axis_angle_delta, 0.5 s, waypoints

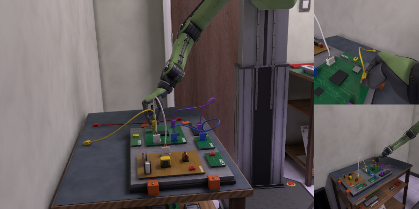R 386 -596 842, 39 2 -92, 18 -98 6, 5, tips 15 33 124, 17 61 125, 7 45 63, -10 43 56. Base. Camera 1671 -613 1271, -96 3 -27, 4 100 -5

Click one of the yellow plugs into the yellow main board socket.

position: 0.0 0.0 -0.4; rotation: 0.21 0.42 -0.89 3.5; gripper: 0.0; thumb: -0.1 2.0 -0.7; index: 0.2 -2.0 -0.8; middle: 0.0 0.0 0.0; ring: 0.0 0.0 0.0
